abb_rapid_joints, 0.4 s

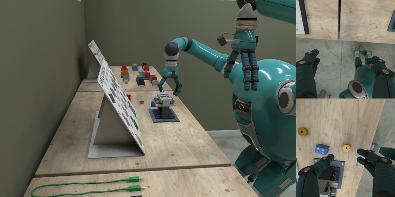R joints 136 78 -89 115 111 -88 -126, 461 -193 71, 0 -1 -100, -98 -18 0, 56, tips 0 -37 146, 12 36 147, -12 36 147. L joints 35 140 22 97 -38 104 -59, 375 315 274, 0 0 -100, 0 -100 0, 126, tips 0 75 145, 12 -74 147, -12 -74 147. Torso joints 346. Base. Camera 761 980 443, -15 -94 -32, -99 15 3
T_ROB_R: MoveAbsJ [135.8,77.7,-88.7,114.6,111.0,-88.0,-125.6], vmax, fine, tool0;
T_ROB_R: g_MoveTo 56.4;
T_ROB_R: Set_thumb [0.0,-37.4,145.6];
T_ROB_R: Set_index [11.5,36.1,146.7];
T_ROB_R: Set_middle [-11.5,36.2,146.6];
T_ROB_L: MoveAbsJ [35.2,139.7,22.4,96.5,-37.9,103.8,-58.6], vmax, fine, tool0;
T_ROB_L: g_MoveTo 126.1;
T_ROB_L: Set_thumb [0.0,75.1,145.4];
T_ROB_L: Set_index [11.5,-74.1,146.5];
T_ROB_L: Set_middle [-11.5,-74.1,146.5];
Set_torso [346.2];
Set_base [0.0,0.0,0.0];

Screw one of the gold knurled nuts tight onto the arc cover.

T_ROB_R: MoveAbsJ [134.4,78.6,-90.0,116.3,109.3,-85.9,-126.0], vmax, fine, tool0;
T_ROB_R: g_MoveTo 57.0;
T_ROB_R: Set_thumb [0.0,-37.1,145.6];
T_ROB_R: Set_index [11.5,36.5,146.7];
T_ROB_R: Set_middle [-11.5,36.5,146.7];
T_ROB_L: MoveAbsJ [35.2,139.8,22.4,96.4,-37.9,103.9,-58.7], vmax, fine, tool0;
